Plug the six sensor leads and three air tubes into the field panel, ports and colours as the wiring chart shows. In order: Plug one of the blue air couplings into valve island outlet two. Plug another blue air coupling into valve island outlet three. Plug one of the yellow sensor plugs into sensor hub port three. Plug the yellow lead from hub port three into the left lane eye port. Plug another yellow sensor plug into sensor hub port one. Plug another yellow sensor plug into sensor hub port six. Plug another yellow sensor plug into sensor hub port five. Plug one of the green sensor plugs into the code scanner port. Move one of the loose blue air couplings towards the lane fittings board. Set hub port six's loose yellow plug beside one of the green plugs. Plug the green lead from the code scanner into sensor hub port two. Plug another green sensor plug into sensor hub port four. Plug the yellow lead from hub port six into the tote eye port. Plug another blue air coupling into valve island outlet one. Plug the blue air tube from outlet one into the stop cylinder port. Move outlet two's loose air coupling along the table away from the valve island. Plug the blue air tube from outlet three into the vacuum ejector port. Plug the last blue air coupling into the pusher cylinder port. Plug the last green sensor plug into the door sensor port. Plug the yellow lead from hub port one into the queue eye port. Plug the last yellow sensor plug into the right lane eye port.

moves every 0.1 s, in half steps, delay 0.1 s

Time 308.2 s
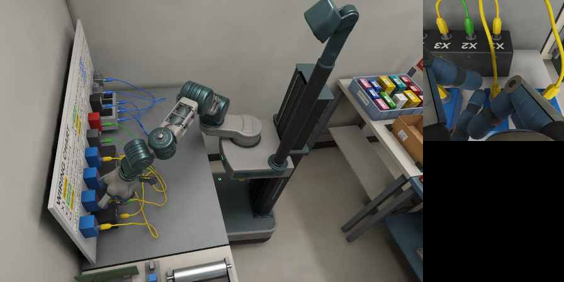C551 R439723365459591491453470417043t500469628i476500598m500531658r470500657e504658429

R518468587
R519480599
R519490603
R517494603e527476594
R517494605e529482592
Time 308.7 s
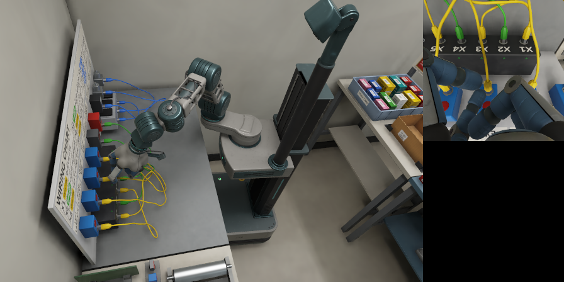C551 R444716390458590490453469417043t500469628i476500598m500531658r470500658e512647456

R519494605
R519494603
R519494601
R519494603
R517494605
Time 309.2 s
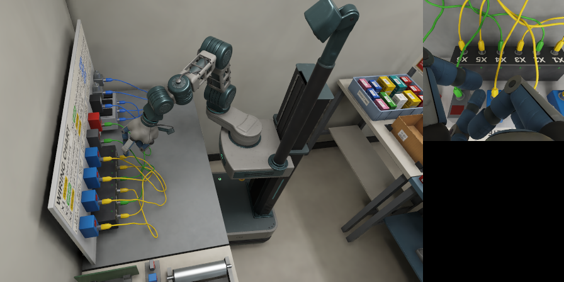C551 R448715416458590490453469417043t500469628i476500598m500531658r470500658e520643475

R517492603
R517492603
R519494603
R519494603
R517494603
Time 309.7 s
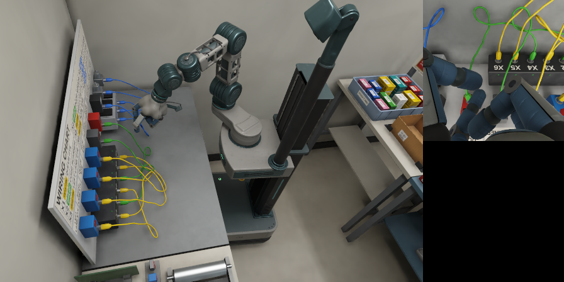C551 R453713444458590490453469417043t500469628i476500598m500531658r470500658e534640496

R517494603
R517494603
R517494603
R517494603502502500500
R517494605
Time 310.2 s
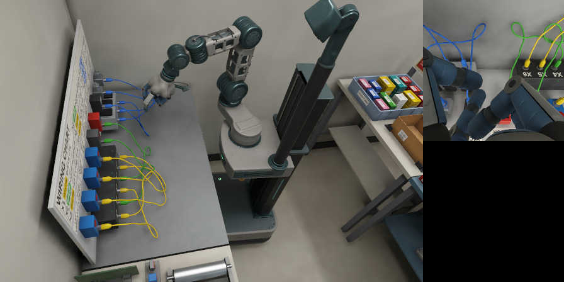C551 R458711472458590490453470417043t500469628i476500598m500531658r470500658e550640507

R517494603
R519494603
R519494603
R517494603
R515494601
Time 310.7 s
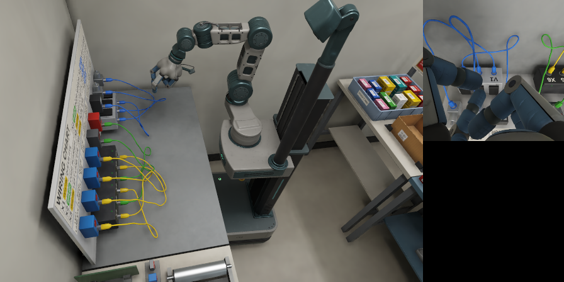C551 R463710500458590491453470417043t500469628i476500598m500531658r470500658e562640508

R514494589e501498510
R513496573
R509498547
R502498524
R501500508
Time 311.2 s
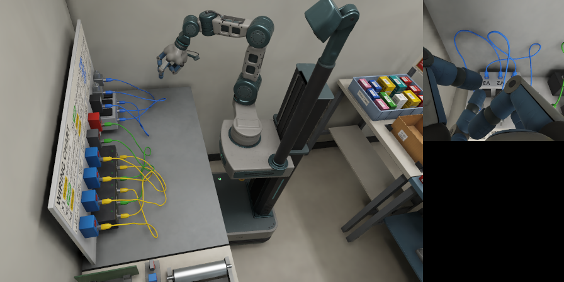C551 R467708522458590491453470417043t500469628i476500598m500531658r470500658e562640510

hold
hold
hold
hold
hold
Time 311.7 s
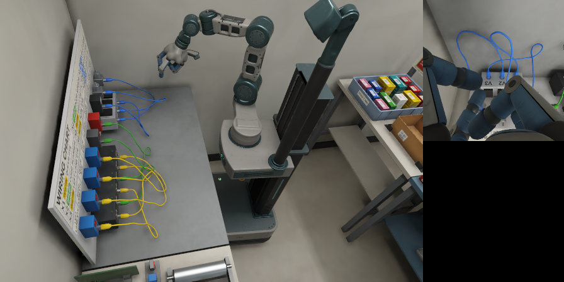C551 R467708523458590492453470417043t500469628i476500598m500531658r470500658e562640510

hold
hold
hold
hold
hold
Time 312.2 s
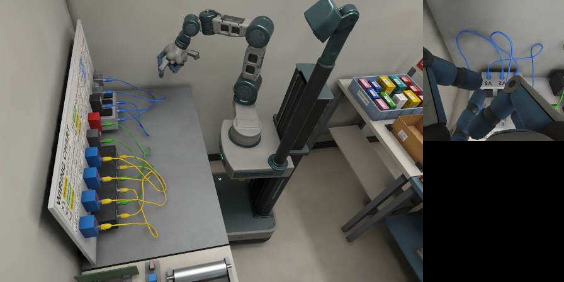C551 R467708523458590492453470417043t500469628i476500598m500531658r470500658e562640510

done
